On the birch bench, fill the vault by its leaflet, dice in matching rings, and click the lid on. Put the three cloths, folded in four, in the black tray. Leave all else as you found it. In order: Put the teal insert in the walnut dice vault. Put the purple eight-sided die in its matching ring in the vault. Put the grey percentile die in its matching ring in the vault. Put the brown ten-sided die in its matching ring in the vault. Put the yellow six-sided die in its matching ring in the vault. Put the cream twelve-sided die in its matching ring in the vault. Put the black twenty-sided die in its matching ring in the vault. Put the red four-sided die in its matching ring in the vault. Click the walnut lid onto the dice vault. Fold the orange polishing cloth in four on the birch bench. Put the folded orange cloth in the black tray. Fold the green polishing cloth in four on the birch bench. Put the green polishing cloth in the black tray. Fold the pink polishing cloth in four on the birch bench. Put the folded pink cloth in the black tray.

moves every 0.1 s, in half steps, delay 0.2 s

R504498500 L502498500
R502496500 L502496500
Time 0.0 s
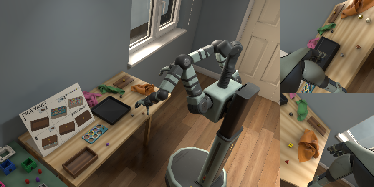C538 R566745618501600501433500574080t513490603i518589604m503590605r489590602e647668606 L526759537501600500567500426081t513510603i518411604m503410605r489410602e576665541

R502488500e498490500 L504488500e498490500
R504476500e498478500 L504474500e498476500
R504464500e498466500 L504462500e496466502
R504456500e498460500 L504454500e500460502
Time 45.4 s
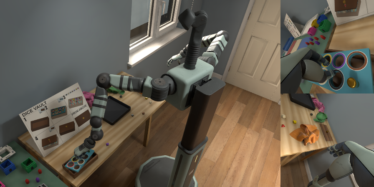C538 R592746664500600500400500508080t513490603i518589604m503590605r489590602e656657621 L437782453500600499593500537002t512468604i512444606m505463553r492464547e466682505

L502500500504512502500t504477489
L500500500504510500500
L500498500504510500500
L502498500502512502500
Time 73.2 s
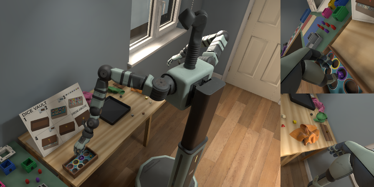C538 R592746664500600500400500508080t513490603i518589604m503590605r489590602e656657621 L435781463500600500561500579023t512478604i520443605m505443605r492466555e468672511

L557496574500488500500
L559496574500488500500
L557496572502488500500e532488557
L557498572502488500500
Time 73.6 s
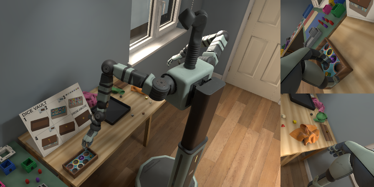C538 R593746664500600500400500508080t513490603i518589604m503590605r489590602e656657621 L445781477500600500555500583036t512485604i520436605m505436605r492466555e472669521

L557500572500488500500
L557498574500488500500
L557498574500488498500
L559498572500488498500
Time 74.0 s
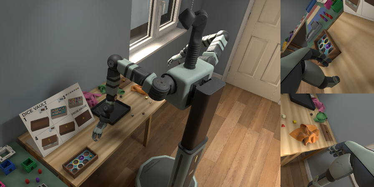C538 R593746664500600500400500508080t513490603i518589604m503590605r489590602e656657621 L457780493500600500548500588036t512485604i520436605m505436605r492466555e479667533

L557498572502486500500
L557496572502486500500
L555498572500488500500
L557498572500488500500
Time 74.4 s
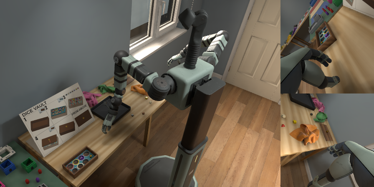C538 R593746664500600500400500508080t513490603i518589604m503590605r489590602e656657621 L470780509500600500539500592036t512485604i520436605m505436605r492466555e487665541

L557498572500488500500
L557496574502488498500
L555496572502488498500
L555498572500488500500
